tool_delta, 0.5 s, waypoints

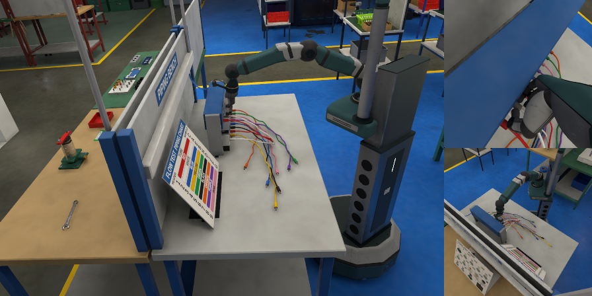R -42 794 1459, -14 79 -60, 2 61 79, 7, tips 17 31 107, 18 63 108, 7 43 73. Base. Camera 964, -5 55 83, 100 9 0

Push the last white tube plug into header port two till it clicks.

R500500500500500500493t501509496i502488496m500500499 B500500500
